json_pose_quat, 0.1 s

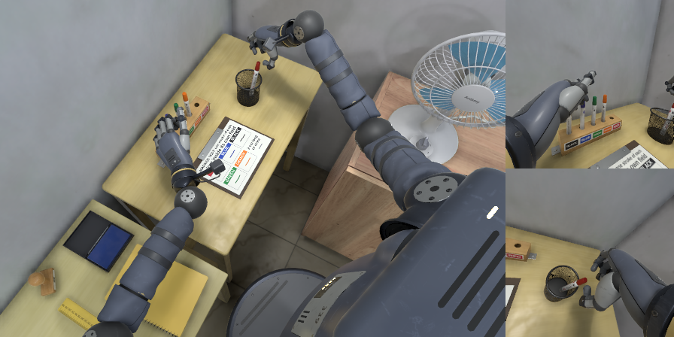R 651 -430 144, 10 11 -99, 99 -14 8, 19, tips 17 23 107, 17 71 108, 7 43 74, -10 40 66, -22 39 60. L 618 -118 141, 47 -70 -54, -83 -15 -53, 0, tips 64 -96 80, 22 -69 99, 5 -72 105, -12 -67 100, -30 -59 86. Base. Camera 192 112 869, 28 -34 -90, -72 -70 4
{"right": {"position": [0.651, -0.430, 0.144], "rotation": [0.010, -0.750, -0.657, -0.075], "gripper": 0.019, "thumb": [0.017, 0.023, 0.107], "index": [0.017, 0.071, 0.108], "middle": [0.007, 0.043, 0.074], "ring": [-0.010, 0.040, 0.066], "little": [-0.022, 0.039, 0.060]}, "left": {"position": [0.618, -0.118, 0.141], "rotation": [0.071, 0.590, -0.649, 0.475], "gripper": 0.000, "thumb": [0.064, -0.096, 0.080], "index": [0.022, -0.069, 0.099], "middle": [0.005, -0.072, 0.105], "ring": [-0.012, -0.067, 0.100], "little": [-0.030, -0.059, 0.086]}, "base": [0.000, 0.000, 0.000]}

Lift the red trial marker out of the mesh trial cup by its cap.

{"right": {"position": [0.651, -0.430, 0.143], "gripper": 0.018, "thumb": [0.017, 0.025, 0.107], "index": [0.017, 0.068, 0.108], "little": [-0.021, 0.039, 0.059]}, "left": {"position": [0.617, -0.118, 0.141], "ring": [-0.012, -0.068, 0.099], "little": [-0.031, -0.058, 0.085]}}
